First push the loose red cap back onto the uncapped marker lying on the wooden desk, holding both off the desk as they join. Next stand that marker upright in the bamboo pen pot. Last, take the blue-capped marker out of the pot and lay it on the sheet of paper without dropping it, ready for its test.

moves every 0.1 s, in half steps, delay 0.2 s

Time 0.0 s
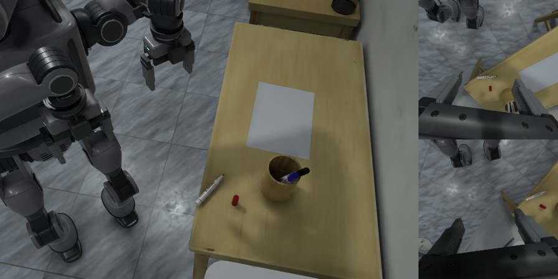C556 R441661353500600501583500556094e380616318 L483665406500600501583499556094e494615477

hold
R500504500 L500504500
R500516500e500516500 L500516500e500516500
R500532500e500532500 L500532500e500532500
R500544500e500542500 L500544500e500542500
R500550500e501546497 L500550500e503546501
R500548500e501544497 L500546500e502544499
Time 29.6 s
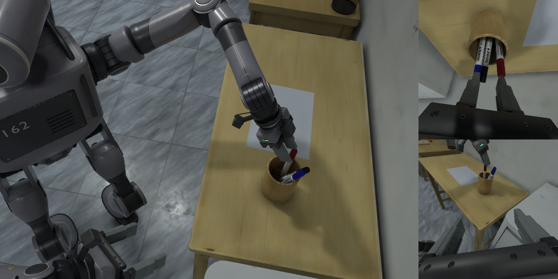C556 R475686311575544549564469429094e367683300 L562703376558580483545486588032e506646453

L485500476495498465500
L487502477495498469500
L492510482496498478500
L495518489498500486500e507510481
L497512495
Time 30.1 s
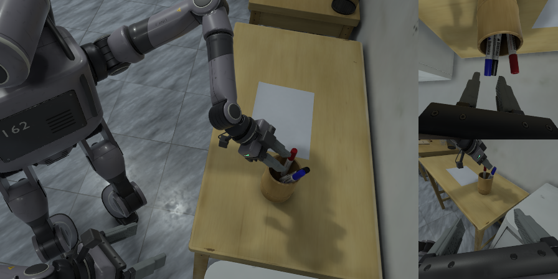C556 R475686311575544549564469429094e367683300 L558703370579558480539478589032e506644447

L499504498499500498500
hold
hold
L504500498500490500500
L509500496500480500500
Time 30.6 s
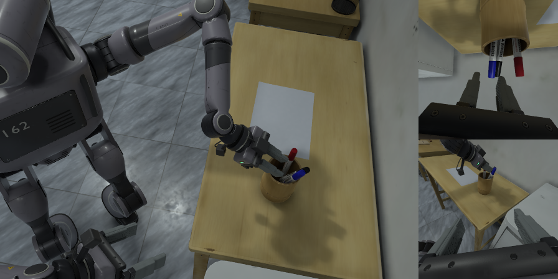C556 R475686311575544549564469429094e367683300 L557705369582554479538477590032e507645445

L513502494501472502500
L514502493501468502500
L514502491501466502500
L511500490501464502500e495506434
L512500492502464499500e498518439
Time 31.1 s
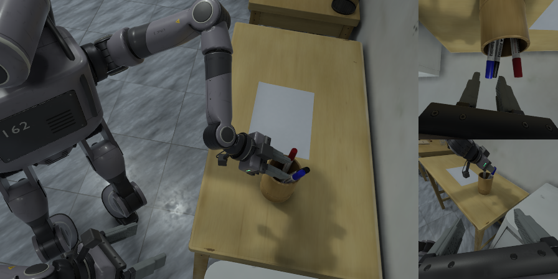C556 R475686311575544549564469429094e367683300 L560706367584554498517477596032e505643430

L512502492502466499500e501528445
L508502494501472502500e499524456
L505502496501480502500
L503500496500490500500
hold
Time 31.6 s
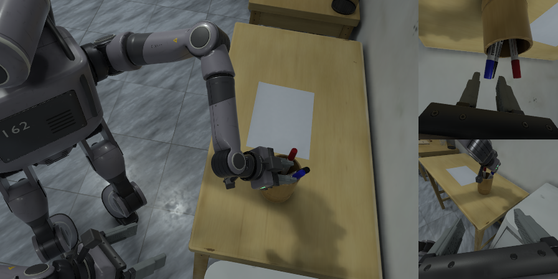C556 R475686311575544549564469429094e367683300 L563706365580555524487476596032e505648416

hold
hold
L514506507
L527514511
L528516509501502502500
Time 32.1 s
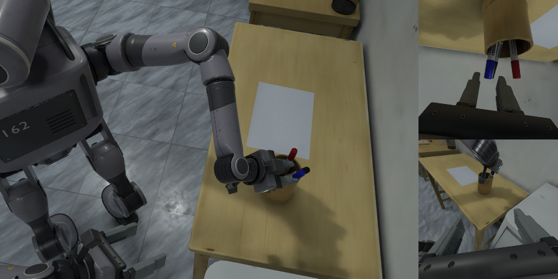C556 R475686311575544549564469429094e367683300 L564706365580554526484477596032e505649416

L523512507
L518512505500500500500
L516512506
hold
hold
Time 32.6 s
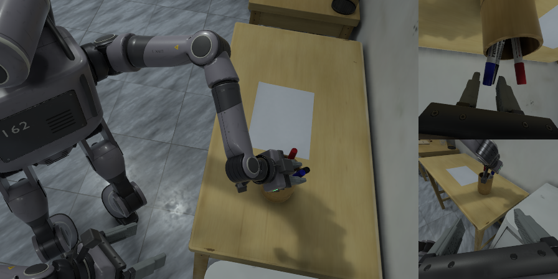C556 R475686311575544549564469429094e367683300 L571710367579555526485476596032e506651416

L500500500500500500468
hold
hold
hold
hold
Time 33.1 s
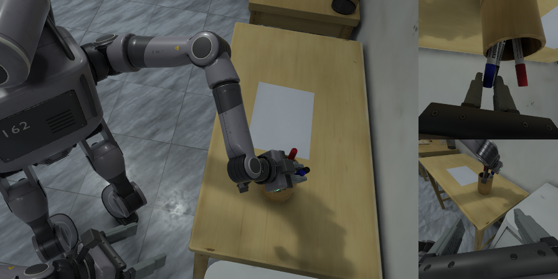C556 R475686311575544549564469429094e367683300 L571710367579555526485476596017e506652416

hold
L498478496
L496454491
L498428490
L502410490e489472505
L504398489e486472502
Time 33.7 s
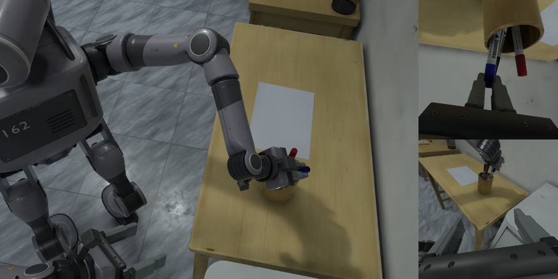C556 R475686311575544549564469429094e367683300 L571701366580555526485476596017e504648417

L505398491e487476500
L503406501496496502500e489480505
L504424518492492506500e494482511
L503456540485484511500e500488529
L503486558478478515500e510496544
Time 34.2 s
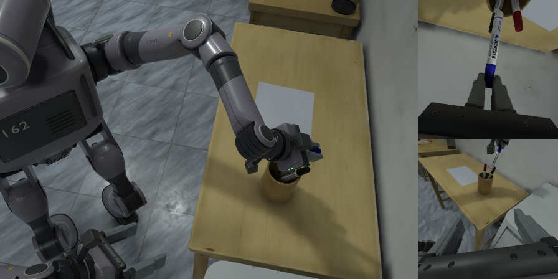C556 R475686311575544549564469429094e367683300 L571675366577557527482479596017e502641418

L502500565476476515500
L502502565476476515500
L499502564476476515500
L501502564477476517500
L501500564477476517500
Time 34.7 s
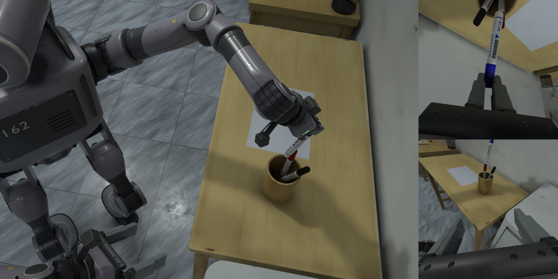C556 R475686311575544549564469429094e367683300 L572674383562574528463496593017e504641432

L502500565476476515500
L501504564476476515500
L501508564477476517500
L501516564477476517500e508528551
L500524562476478515500
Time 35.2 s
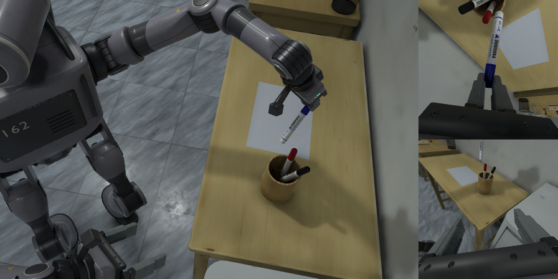C556 R475686311575544549564469429094e367683300 L572675401543588521442509581017e506644446

L500534562476476515500
L500540562477476517500
L500548562477476517500
L500556562476476515500
L499566560476476515500
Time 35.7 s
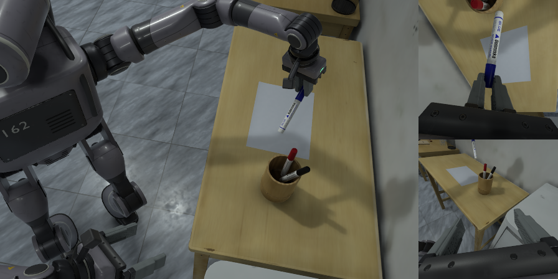C556 R475686311575544549564469429094e367683300 L572685419525597507423515562017e508655461

L501572559477476517500
L502578561477476517500
L502582561477476517500
L501582559476476515500
L501582559476476515500
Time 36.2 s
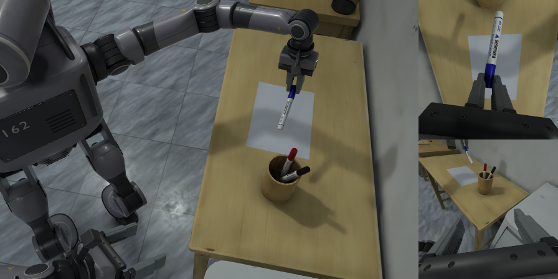C556 R475686311575544549564469429094e367683300 L572705436510599489409514539017e506672475

L501582559477476517500
L501582559477476517500
L503582558476476515500e485536516
L503584554478478515500e493518510
L503588539485484511500e496512502
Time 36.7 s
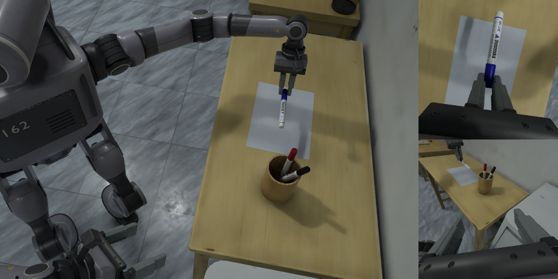C556 R475686311575544549564469429094e367683300 L572728452500595468401505515017e501687481

L503588521492490506500
L504570509
L502548504
L502530499
L502522499
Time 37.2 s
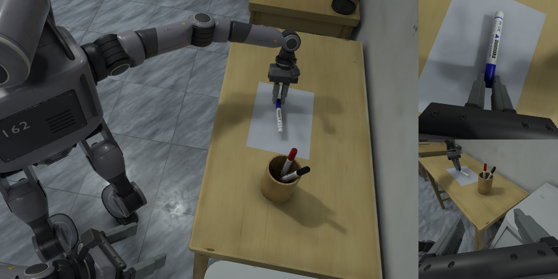C556 R475686311575544549564469429094e367683300 L572749459497592460400500506017e502689480

L500510500
hold
L500502500500500500500
hold
hold
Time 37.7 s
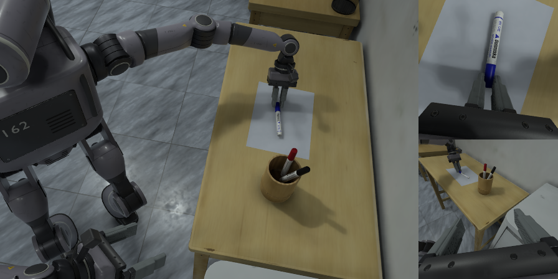C556 R475686311575544549564469429094e367683300 L572751459498592460400500506017e502690479

L500500500
L500498500500500500513
hold
hold
hold
hold
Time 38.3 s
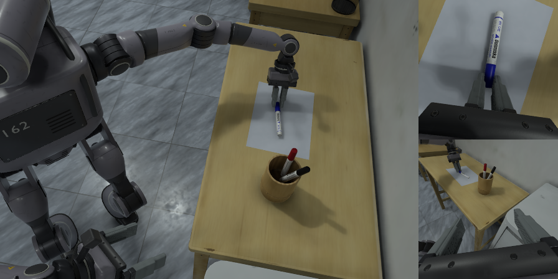C556 R475686311575544549564469429094e367683300 L572751459498592460400500506017e502690480

hold
L500494500
L500476500
L498456501500500500540
L499434503500500500540
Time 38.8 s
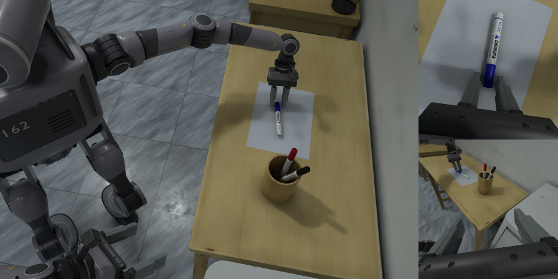C556 R475686311575544549564469429094e367683300 L572750459498592460400500506030e502689480

L499418503500500500534
L498412501
L496416502
L498432501
L500452500
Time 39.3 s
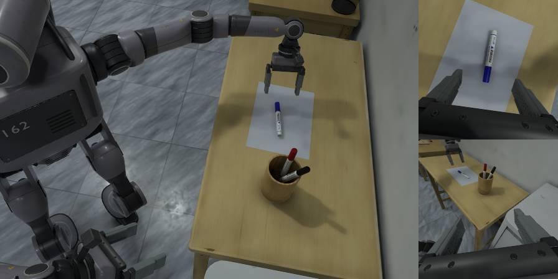C556 R475686311575544549564469429094e367683300 L572730459498592460400500506094e501686482

L500478500
L500494500
hold
hold
hold
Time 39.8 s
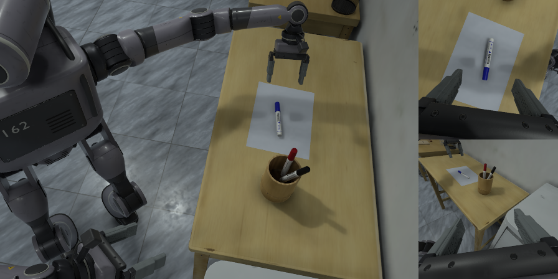C556 R475686311575544549564469429094e367683300 L572721459498591460400500506094e502684481

hold
hold
hold
hold
hold
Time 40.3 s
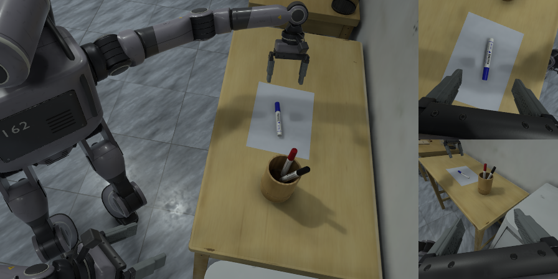C556 R475686311575544549564469429094e367683300 L572721459498591460400500506094e502684481

hold
hold
hold
hold
hold
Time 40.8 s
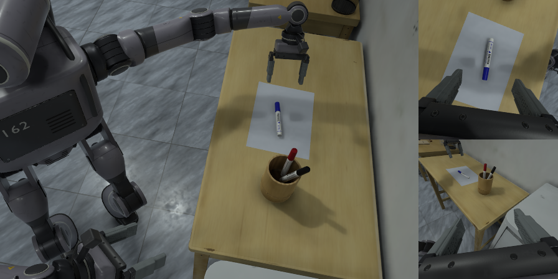C556 R475686311575544549564469429094e367683300 L572721459498591460400500506094e502684481

done
